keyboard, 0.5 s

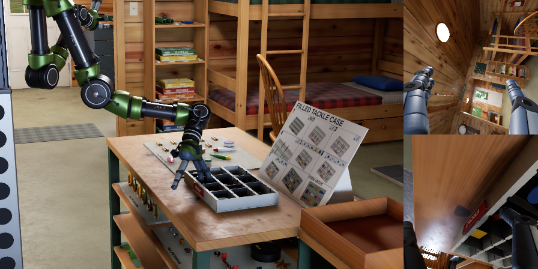R -14 686 1889, 14 96 -26, 60 13 79, 126, tips 0 -104 126, 12 39 147, -12 75 146. L -440 194 2842, 35 -29 89, 10 96 27, 126, tips 0 75 145, 12 -74 147, -12 -74 147. Base. Camera 718, 0 26 97, 100 -1 0

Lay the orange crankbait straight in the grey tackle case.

R> r22 middle 0 5 -3
